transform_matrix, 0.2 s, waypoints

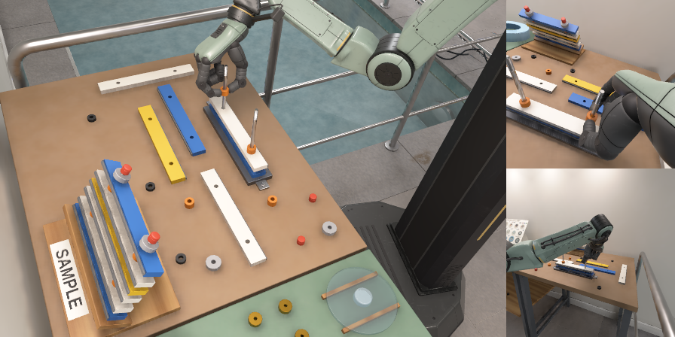R 562 -142 86, -10 37 -92, 97 25 -1, 5, tips 23 37 128, 24 71 131, 8 52 81, -13 50 72. Base. Camera 733 692 812, -20 -63 -75, -98 20 9
matrix: -0.227 0.969 -0.100 0.562 0.896 0.248 0.369 -0.142 0.382 -0.006 -0.924 0.086; gripper: 0.005; thumb: 0.023 0.037 0.128; index: 0.024 0.071 0.131; middle: 0.008 0.052 0.081; ring: -0.013 0.050 0.072
base: 0.000 0.000 0.000

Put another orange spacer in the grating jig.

matrix: -0.222 0.971 -0.085 0.562 0.898 0.237 0.370 -0.143 0.380 0.006 -0.925 0.055; gripper: 0.000; thumb: 0.024 0.040 0.128; index: 0.025 0.067 0.129; middle: 0.008 0.053 0.079; ring: -0.013 0.050 0.071
